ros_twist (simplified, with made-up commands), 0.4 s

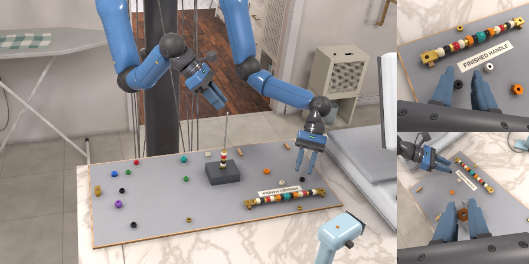R 495 74 293, 37 60 -71, 85 -53 0, 21. L 589 351 60, 57 -42 -70, -59 -81 0, 30. Base. Camera 1511 -282 921, -79 23 -57, 25 97 3

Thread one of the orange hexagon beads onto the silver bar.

right_twist: {linear: {x: 0.002, y: 0.005, z: 0.001}, angular: {x: 0.00, y: 0.00, z: 0.00}}
right_gripper: {position: 0.015}
left_twist: {linear: {x: 0.003, y: 0.008, z: -0.012}, angular: {x: 0.00, y: 0.00, z: 0.02}}
left_gripper: {position: 0.030}
cmd_vel: {linear: {x: 0.000, y: 0.000}, angular: {z: 0.000}}
